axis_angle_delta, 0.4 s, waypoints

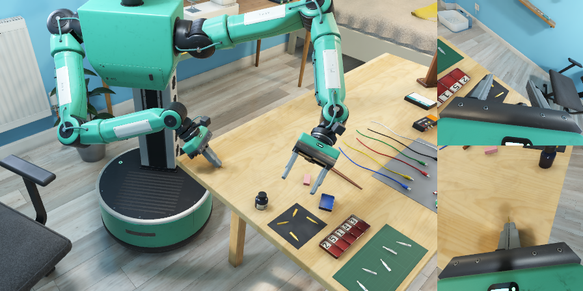R 410 358 17, 13 68 -72, 98 -18 1, 0. L 603 597 145, 77 -40 -50, -30 -92 27, 70. Camera 1338 468 803, -79 -9 -61, -13 99 2

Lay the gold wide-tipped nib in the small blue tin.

right position: -0.1 0.1 1.4; rotation: -0.03 -0.78 0.63 1.7
left position: -0.8 -0.6 -0.1; rotation: -0.55 0.68 -0.49 3.0
